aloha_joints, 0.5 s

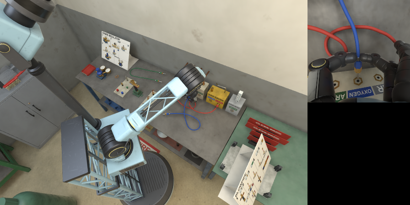R joints -8 66 26 90 -24 35 -81, 652 355 45, -16 13 -98, -53 83 20, 3, tips 0 -16 157, 30 94 176, 0 11 159, -30 94 176. Torso joints 675. Base. Camera 278 -404 1344, 6 55 -84, 94 -32 -15
[-0.145, 1.160, 0.459, 1.573, -0.425, 0.607, -1.412, 0.02, 0.000, -0.016, 0.157, 0.030, 0.094, 0.176, 0.000, 0.011, 0.159, -0.030, 0.094, 0.176, 0.675, 0.000, 0.000, 0.000]

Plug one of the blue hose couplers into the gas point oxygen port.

[-0.156, 1.176, 0.462, 1.527, -0.420, 0.644, -1.415, 0.00, 0.000, 0.004, 0.144, 0.030, 0.094, 0.176, 0.000, -0.020, 0.136, -0.030, 0.094, 0.176, 0.675, 0.000, 0.000, 0.000]
